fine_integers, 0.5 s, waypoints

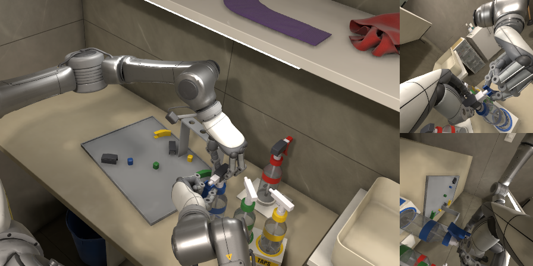R 555 -135 239, 94 17 -29, -18 98 0, 7, tips 16 34 133, 17 66 135, 7 48 68, -11 47 60. L 618 -126 259, 12 -2 -99, -17 98 -4, 17, tips 15 -31 134, 25 -64 135, 6 -64 135, -11 -47 60. Base. Camera 29 -606 976, 55 55 -63, 76 -65 10
55501,-13512,23900,-1656,18635,1251,716,1583,3362,13349,1672,6567,13519,749,4830,6776,-1145,4666,6029,61783,-12638,25898,-2599,30130,-496,1691,1538,-3112,13387,2533,-6442,13538,582,-6405,13476,-1085,-4710,6015,0,0,0

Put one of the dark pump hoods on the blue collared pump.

55697,-13412,23764,-1887,18797,1294,0,1784,6270,12244,2169,3667,12210,745,4836,6776,-1149,4673,6032,61778,-12634,25922,-2600,30130,-496,198,2438,-6212,12187,2315,-4965,12909,548,-4799,12674,-1084,-4717,6017,-8,1,0
